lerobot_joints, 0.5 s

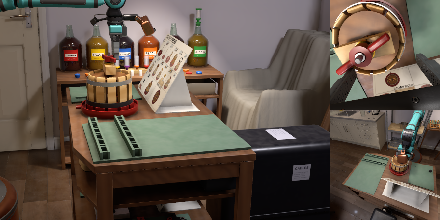R joints 14 7 84 0 89 -1, 715 -162 231, 0 0 -100, 22 98 0, 110. Camera 154 -1996 594, 37 88 -30, 92 -39 1
{"j1.pos": 14.0, "j2.pos": 7.3, "j3.pos": 83.8, "j4.pos": 0.1, "j5.pos": 88.8, "j6.pos": -1.3, "grip.pos": 100}

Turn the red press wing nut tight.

{"j1.pos": 11.0, "j2.pos": 0.6, "j3.pos": 91.9, "j4.pos": -0.1, "j5.pos": 87.4, "j6.pos": 1.7, "grip.pos": 100}
